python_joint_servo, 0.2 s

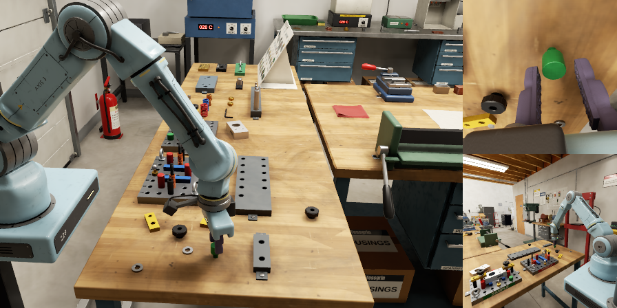R joints 17 41 8 106 -19 39 -34, 554 -103 32, 0 0 -100, 35 -94 0, 31. Torso joints 568. Base. Camera 617 -812 600, -4 89 -45, 100 5 2
arm.servo_j([0.305, 0.709, 0.139, 1.847, -0.335, 0.687, -0.602])
arm.gripper.move(0.031)
torso.move(0.568)
base.move(0.000, 0.000, 0.000)

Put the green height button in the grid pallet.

arm.servo_j([0.303, 0.725, 0.135, 1.852, -0.332, 0.663, -0.592])
